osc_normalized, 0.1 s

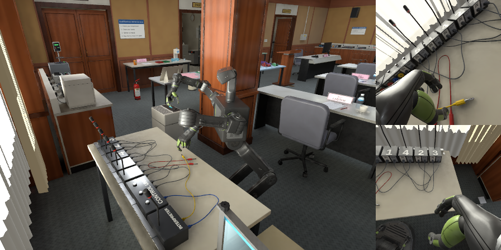R 381 -341 1079, -34 36 -87, 93 0 -37, 44, tips 15 17 124, 24 76 125, 7 77 125, -10 41 66, -21 39 60. L 339 66 896, 1 -3 -100, -91 -41 0, 44, tips 15 -17 124, 24 -77 126, 6 -76 125, -10 -40 66, -21 -39 59. Base. Camera 443 1362 1642, -9 -91 -40, -99 10 0

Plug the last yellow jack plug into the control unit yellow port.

[0.000, 0.000, 0.000, 0.000, 0.000, 0.000, 0.07, 0.000, 0.000, 0.000, 0.000, 0.000, 0.000, 0.000, 0.000, 0.000, 0.000, 0.000, 0.000, 0.000, 0.000, 0.000, 0.000, 0.000, 0.000, 0.000, 0.000, 0.000, 0.07, 0.000, 0.000, 0.000, 0.000, 0.000, 0.000, 0.000, 0.000, 0.000, 0.000, 0.000, 0.000, 0.000, 0.000, 0.000, -0.007, 0.004, -0.010]
